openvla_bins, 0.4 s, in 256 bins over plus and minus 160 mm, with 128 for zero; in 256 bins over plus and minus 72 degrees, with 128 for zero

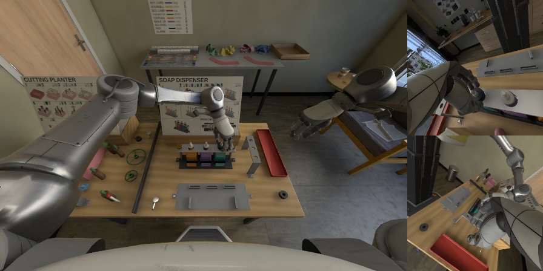R 383 2 534, 0 64 77, -99 8 -7, 28, tips 15 29 134, 25 72 135, 7 73 135, -11 43 71. L 85 45 658, 1 64 77, -56 -63 53, 36, tips 14 -24 134, 26 -76 135, 7 -77 135, -11 -43 71. Base. Head 0 50. Camera 686, 0 -64 -77

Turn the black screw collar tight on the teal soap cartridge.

128 128 128 128 128 128 69 128 128 128 128 128 128 128 128 128 128 128 128 128 128 128 129 141 143 75 128 131 128 128 130 128 128 130 128 128 128 128 128 128 128 128 128
